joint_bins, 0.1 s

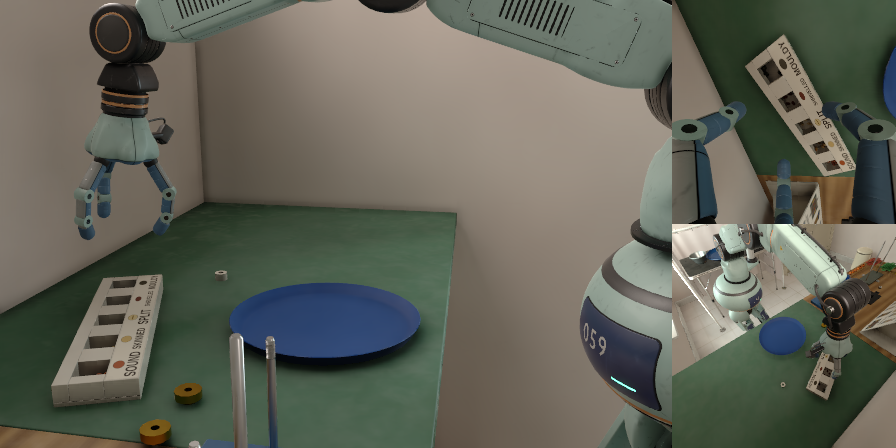R joints 24 57 45 4 63 -141, 649 -285 142, 15 -6 -99, -43 90 -11, 95, tips 0 -56 147, 48 28 147, -48 28 146. Torso joints 281. Base. Camera 523 631 363, -19 -95 -25, -98 20 0

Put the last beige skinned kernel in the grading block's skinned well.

done
